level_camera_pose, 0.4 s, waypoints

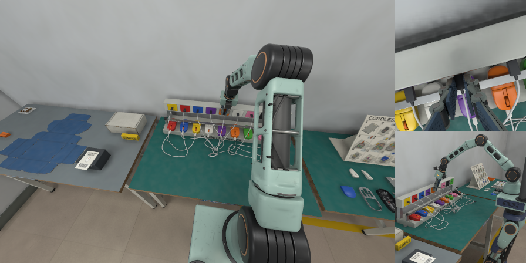R 184 590 674, 3 95 31, 99 1 -14, 15. Base. Camera 770, 0 76 65, 100 0 0
R546647419503595531599501486015 B500500500

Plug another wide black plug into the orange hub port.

R546647418504595531599501486026 B500499500
